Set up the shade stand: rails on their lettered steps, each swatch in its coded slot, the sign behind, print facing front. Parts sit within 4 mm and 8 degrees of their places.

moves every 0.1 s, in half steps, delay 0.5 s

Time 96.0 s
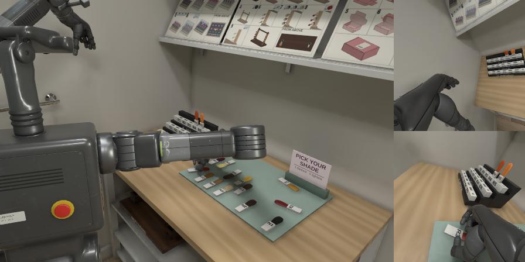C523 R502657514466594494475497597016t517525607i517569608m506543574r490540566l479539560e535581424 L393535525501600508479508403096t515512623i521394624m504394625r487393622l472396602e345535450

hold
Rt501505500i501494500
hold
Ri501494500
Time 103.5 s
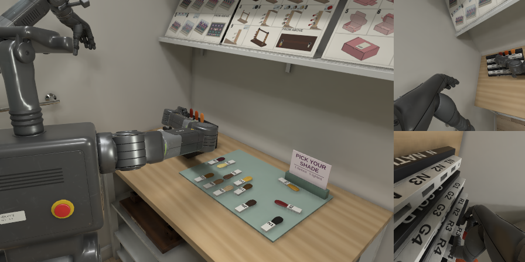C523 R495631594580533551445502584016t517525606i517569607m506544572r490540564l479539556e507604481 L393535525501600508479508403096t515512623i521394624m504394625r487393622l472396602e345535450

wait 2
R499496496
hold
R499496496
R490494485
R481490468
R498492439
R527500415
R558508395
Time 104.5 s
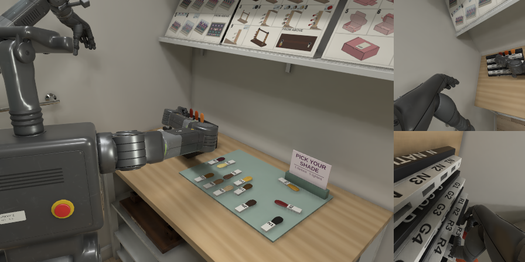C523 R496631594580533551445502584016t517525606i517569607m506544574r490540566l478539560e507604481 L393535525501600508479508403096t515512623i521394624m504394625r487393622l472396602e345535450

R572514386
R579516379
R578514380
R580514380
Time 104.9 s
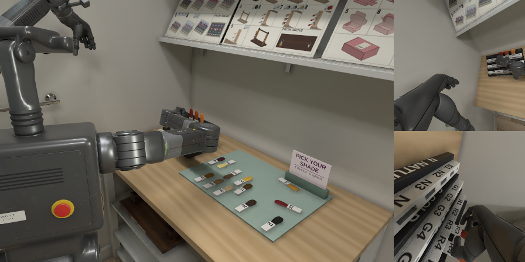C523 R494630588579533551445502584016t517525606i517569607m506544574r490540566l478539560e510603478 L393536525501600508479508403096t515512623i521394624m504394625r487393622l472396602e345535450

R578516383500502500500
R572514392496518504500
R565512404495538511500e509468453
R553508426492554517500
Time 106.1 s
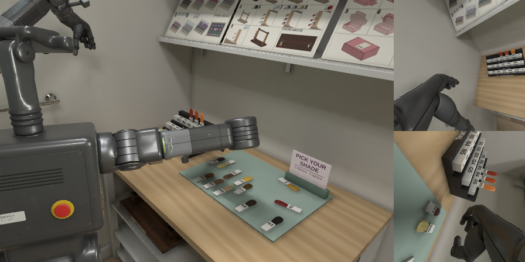C523 R533638530588545514484501599016t517525606i517569607m506544574r490540566l478539560e533581439 L393535525501600508479508403096t515512623i521394624m504394625r487393622l472396602e345535450

R532502461510564518500
R532500461514566517500
R533500460517566514500
R533500460519566512500
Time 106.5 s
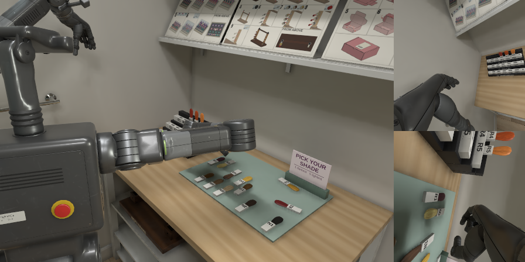C523 R540640520577559475530501595016t517525606i517569607m506544574r490540566l478539560e532585444 L393535525501600508479508403096t515512623i521394624m504394625r487393622l472396602e345535450

R533500460519564510500
R522498471513544507500
R508498486506520503500
hold
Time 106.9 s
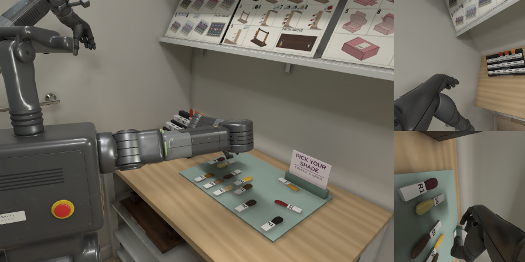C523 R546641512551570451569501573016t517525606i517569607m506544574r490540566l478539560e531586446 L393535525501600508479508403096t515512623i521394624m504394625r487393622l472396602e345535450

hold
hold
hold
hold
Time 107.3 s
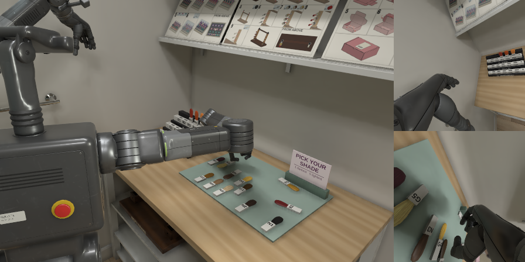C523 R551642504524579444592500539016t517525606i517569607m506544574r490540566l478539560e531586446 L393535525501600508479508403096t515512623i521394624m504394625r487393622l472396602e345535450

R500498500
hold
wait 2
R511500483509526503500
R525500466517552503500
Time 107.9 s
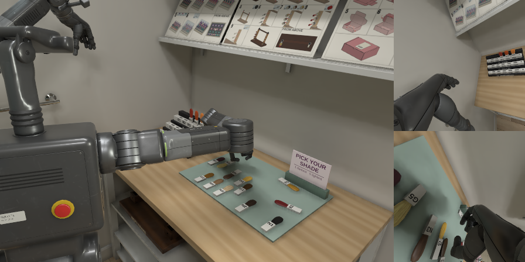C523 R551642504523580444593500538016t517525606i517569607m506544574r490540566l478539560e531586446 L393535525501600508479508403096t515512623i521394624m504394625r487393622l472396602e345535450

R532500456521564501500
R530500454521564501500
R529500456523564500500
R529500456523566497500
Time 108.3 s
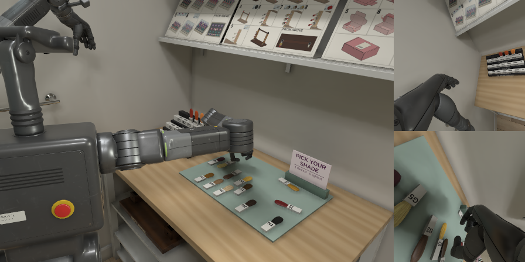C523 R551642504522580444593500537016t517525606i517569607m506544574r490540566l478539560e531586446 L393535525501600508479508403096t515512623i521394624m504394625r487393622l472396602e345535450

R529500456521566493500
R528502454520566491500e505502483
R528502454517566488500e504502482
R526502453518566487500
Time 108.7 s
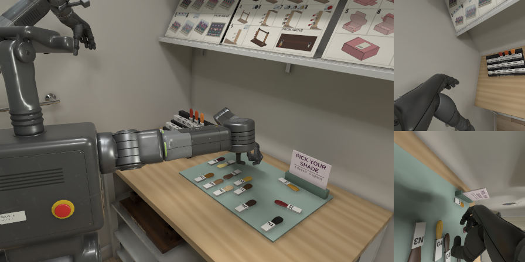C523 R557643496497588452600500494016t517525606i517569607m506544574r490540566l478539560e532584444 L394535525501600508479508403096t515512623i521394624m504394625r487393622l472396602e345535450

R526502453515564484500
R526502453514564483500
R525502454511564483500
R525502454510564481500
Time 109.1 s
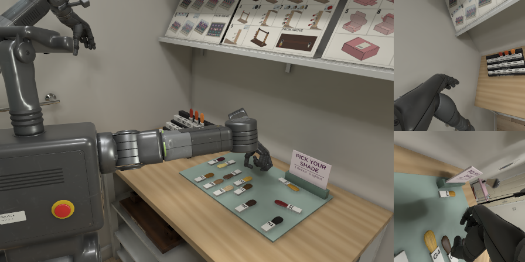C523 R562644489484594470587499451016t517525606i517569607m506544574r490540566l478539560e533583440 L393535525501600508479508403096t515512623i521394624m504394625r487393622l472396602e345535450

R525502454508566480500
R526502453505566477500
R528504452503566477500
R526504450501564479500
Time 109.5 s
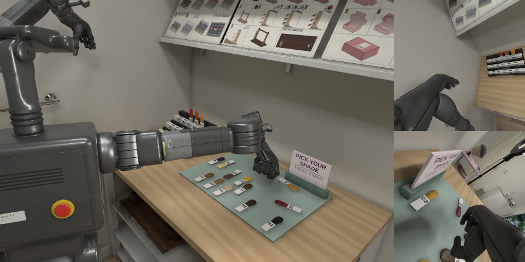C523 R568646480485598488556499417016t517525606i517569607m506544574r490540566l478539560e534582435 L393535525501600508479508403096t515512623i521394624m504394625r487393622l472396602e345535450

R528504449498566479500
R529504450495564479500
R530508449491564480500
R530510449490560482500
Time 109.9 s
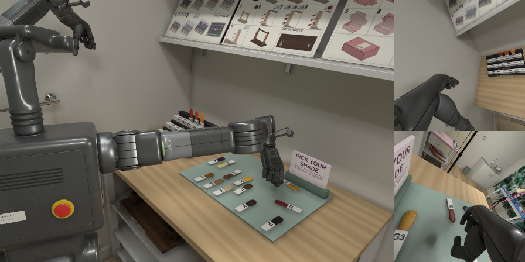C523 R574647472496600498514499401016t517525606i517569607m506544574r490540566l478539560e534581432 L393535525501600508479508403096t515512623i521394624m504394625r487393622l472396602e345535450

R528514454491552486500
R522516463493542487500
R514520477494528492500
R504522490497514494500
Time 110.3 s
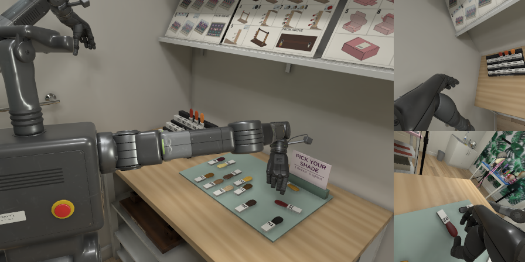C523 R581648462509599495470498405016t517525606i517569607m506544574r490540566l478539560e534581432 L393535525501600508479508403096t515512623i521394624m504394625r487393622l472396602e345535450

R499514499
hold
R497496497500500500500
hold
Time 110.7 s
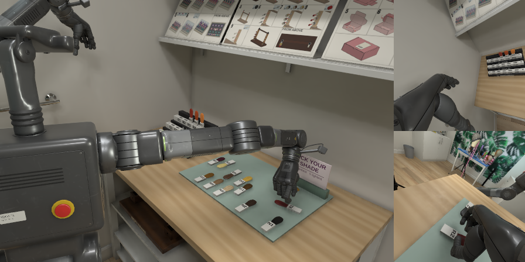C523 R587652453515598485439497421016t517525606i517569607m506544574r490540566l478539560e533584438 L394535525501600508479508403096t515512623i521394624m504394625r487393622l472396602e345535450

hold
hold
hold
hold
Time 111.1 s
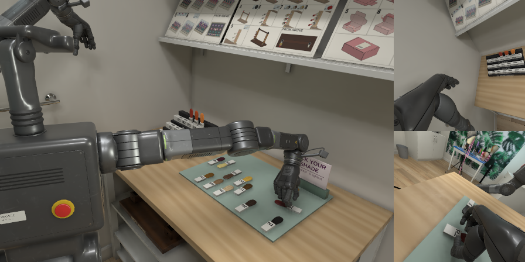C523 R587655452516597484436498423016t517525606i517569607m506544574r490540566l478539560e533587441 L393535525501600508479508403096t515512623i521394624m504394625r487393622l472396602e345535450

R492496500
hold
hold
R496496499
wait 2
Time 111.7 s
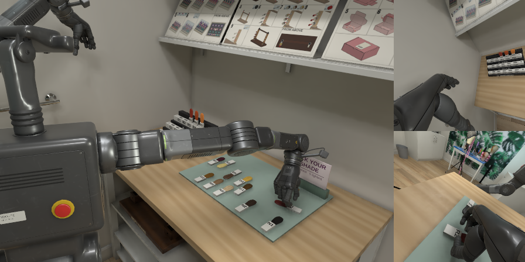C523 R587655452516597484436498423016t517525606i517569607m506544574r490540566l478539560e532587441 L393535525501600508479508403096t515512623i521394624m504394625r487393622l472396602e345535450

R496508499
R496520499
R497524500
R497518500
R496512501
R496506499
hold
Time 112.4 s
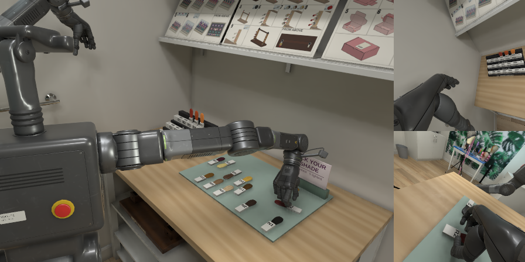C523 R587655452516597484436498423016t517525606i517569607m506544574r490540566l478539560e533587441 L393535525501600508479508403096t515512623i521394624m504394625r487393622l472396602e345535450

R494498497
hold
Rt501505500i500495500
R496496499
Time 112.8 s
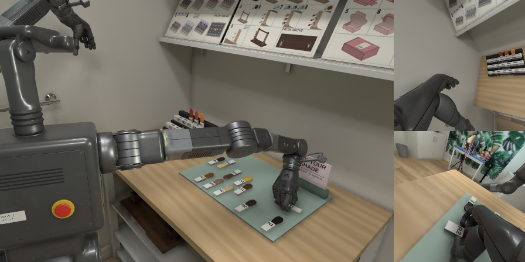C523 R587660453516597484436498423016t517525606i517569607m506544574r490540566l478539560e532589444 L394535525501600508479508403096t515512623i521394624m504394625r487393622l472396602e345535450

Ri501495500
Rt500499500i500499500
Rt500500499i501498499m500500499r500500499l500500499
Rt500503498i501495497m500500497r500500497l501500497
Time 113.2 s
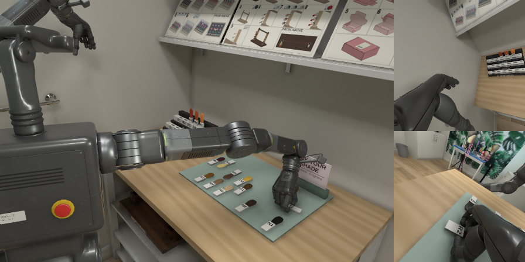C523 R587661453516597484436498423016t517525606i517569607m506544574r490540566l478539560e532589445 L393535525501600508479508403096t515512623i521394624m504394625r487393622l472396602e345535450

Rt500506498i501494497
Rm500500497r500500497l501501497
R496494499t501506498i501493498m500500497r500500497l501501497
R496488499m500500497r500500497
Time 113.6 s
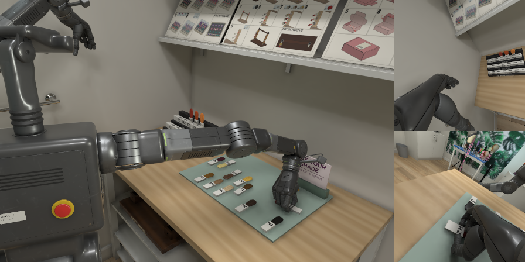C523 R587661453516597484436498423011t517528606i518565608m506544574r490540566l478539560e531589445 L393535525501600508479508403096t515512623i521394624m504394625r487393622l472396602e345535450

R494482497m500500497r500500497l500500498
R494476497t500506497m500500497r500500497l500500498
R494474497
R496472499m500500497r500501498l500501498
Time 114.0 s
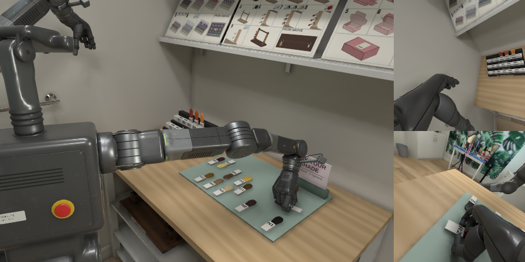C523 R587661453516597484436498423010t517529606i518564607m506544571r490540563l479540556e531589445 L393535525501600508479508403096t515512623i521394624m504394625r487393622l472396602e345535450

R496478499
hold
Rm500501498r499501499l500501499
hold
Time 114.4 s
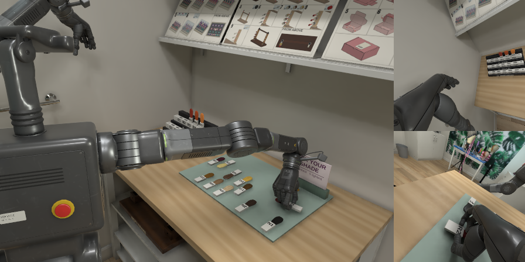C523 R587658452516597484436498423010t518529606i518564608m506544567r490540559l479540553e532588443 L394535525501600508479508403096t515512623i521394624m504394625r487393622l472396602e345535450

hold
R492486506500494503500r500501499
R485476516503484506500
R475472529507470510500e507490467
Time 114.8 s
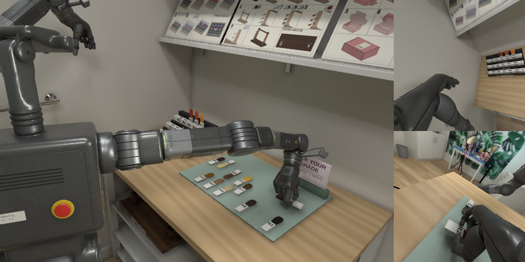C523 R587655452516597484436498423010t518529606i518564608m506544563r490541557l479541551e533586441 L393535525501600508479508403096t515512623i521394624m504394625r487393622l472396602e345535450

R469476537509458514500e505492469
R467482546510446518500e504494479
R465484550509440520500e501492487
R465486550507436524500e498492493
R467486549505436524500
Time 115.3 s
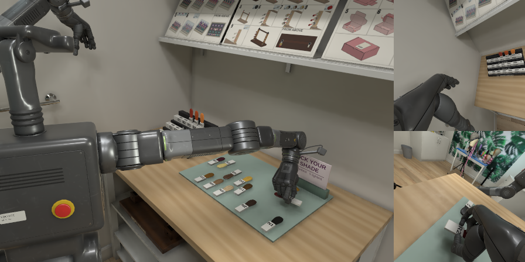C523 R585652455515598486442497419010t518529606i518564608m506545563r490542556l478542551e533585440 L394535525501600508479508403096t515512623i521394624m504394625r487393622l472396602e345535450

R471486544502438524500
R471488544499438524500
R472490543496436524500
R472490546495436523500
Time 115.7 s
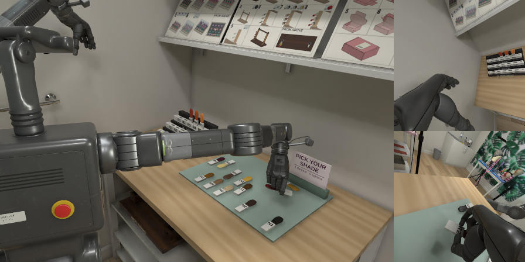C523 R579649464505600496476497403010t518529606i518564608m506545563r490542556l478542551e534583433 L394535525501600508479508403096t515512623i521394624m504394625r487393622l472396602e345535450

R474490544493436521500
R472490543490438521500
R472490543488436519500
R472490543486438517500
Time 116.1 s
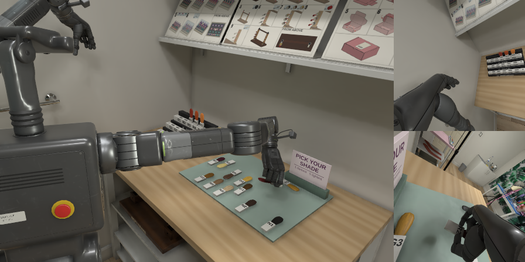C523 R573647473490599495519497402010t518529606i518564608m506545563r490542556l478542551e534582434 L394535525501600508479508403096t515512623i521394624m504394625r487393622l472396602e345535450

R472490540482436516500
R471490541480436514500
R471492541480436512500
R471492541479436510500
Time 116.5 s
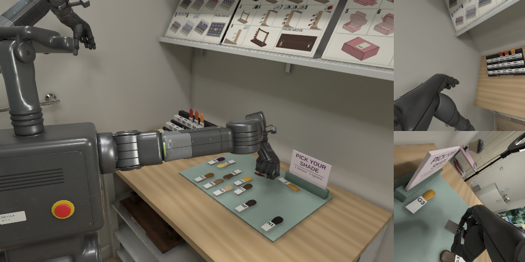C523 R567645482479596482560498420010t518529606i518564608m506545563r490542556l478542551e533583438 L393535525501600508479508403096t515512623i521394624m504394625r487393622l472396602e345535450

R469492540479436507500
R468492539479438505500
R468492539477438503500
R468492539477438500500
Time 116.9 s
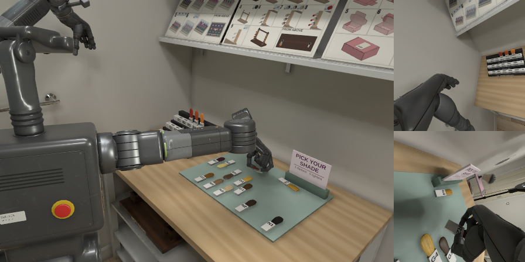C523 R562644489482591462589498454010t518529606i518564608m506545563r490542556l478542551e532585443 L393535525501600508479508403096t515512623i521394624m504394625r487393622l472396602e345535450

R468490536477438497500
R467492534477436495500
R467492534477436492500
R468492533481440490500
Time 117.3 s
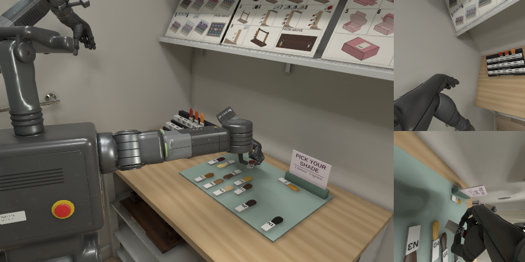C523 R557642497499583444600499496010t518529606i518564608m506545563r490542556l478542551e531587447 L393535525501600508479508403096t515512623i521394624m504394625r487393622l472396602e345535450

R478494520489460495500
hold
hold
hold
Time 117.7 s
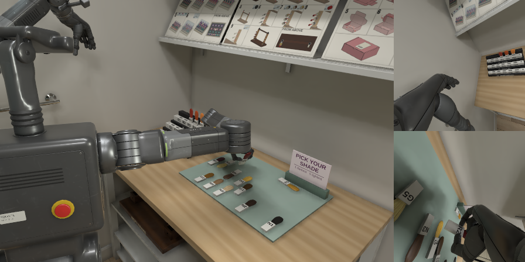C523 R552641504527572436592500539010t518529606i518564608m506545563r490542556l478542551e530588449 L393535525501600508479508403096t515512623i521394624m504394625r487393622l472396602e345535450

hold
R499496499
hold
R501496499
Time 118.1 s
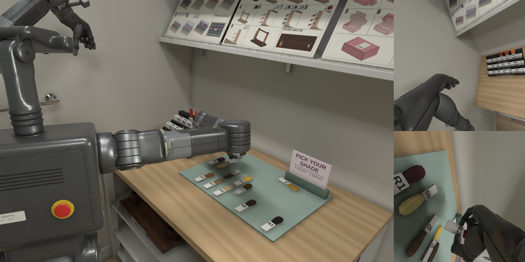C523 R549640508544567440581500559010t518529606i518564608m506545563r490542556l478542551e530588449 L393535525501600508479508403096t515512623i521394624m504394625r487393622l472396602e345535450

hold
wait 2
R486494512493476493500
R473492524487450487500
R464492532484436482500
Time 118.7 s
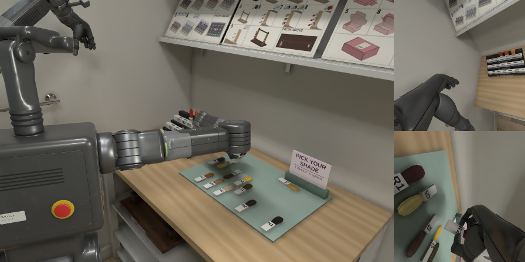C523 R549640508544567440581500559010t518529606i518564608m506545563r490542556l478542551e530588449 L393535525501600508479508403096t515512623i521394624m504394625r487393622l472396602e345535450

R464492532486436480500
R465492533488436480500
R466492532490436479500
R468492530493436479500
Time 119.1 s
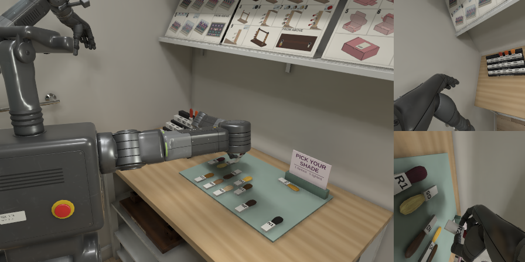C523 R548639510551564442575500567010t518529606i518564608m506545563r490542556l478542551e530588449 L394535525501600508479508403096t515512623i521394624m504394625r487393622l472396602e345535450

R466492532494436477500e509486470
R468490533498436476500e507486470
R468490536503438477500e507484470
R468490536504436479500e505478469
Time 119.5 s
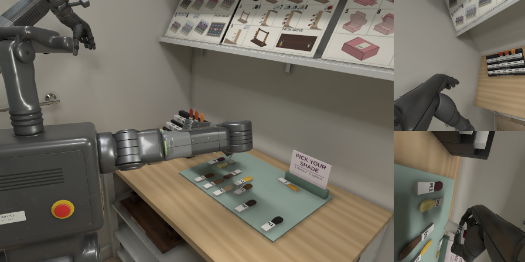C523 R542638518580550467539500592010t518529606i518564608m506545563r490542556l478542551e531587447 L393535525501600508479508403096t515512623i521394624m504394625r487393622l472396602e345535450

R467490540505436477500
R465488544508434477500
R461488551510438481500
R453484569508452486500
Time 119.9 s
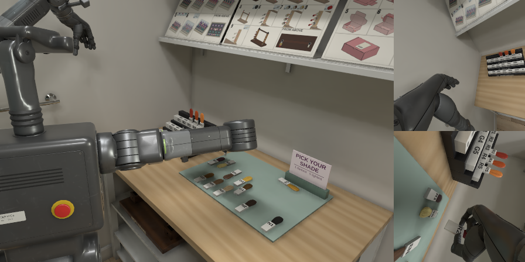C523 R536636526593535504496500600010t518529606i518564608m506545563r490542556l478542551e532584442 L393535525501600508479508403096t515512623i521394624m504394625r487393622l472396602e345535450

R440480587507468490500
R431474606504482496500
R424472613
R421472616
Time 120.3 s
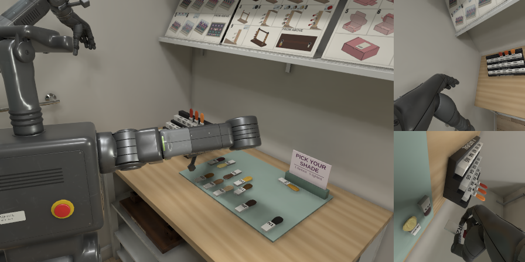C523 R529634536587520545454500589010t518529606i518564608m506545563r490542556l478542551e533580437 L393535525501600508479508403096t515512623i521394624m504394625r487393622l472396602e345535450

R420472614
R422470611
R424470610e433542600
R424472610e424532599
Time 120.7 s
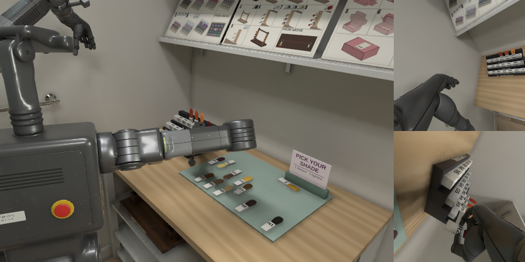C523 R517630555577513562437501578010t518529606i518564608m506545563r490542556l478542551e532585443 L394535525501600508479508403096t515512623i521394624m504394625r487393622l472396602e345535450

R429474607e418524593
R448484591e423518576
R469494575
R494504550
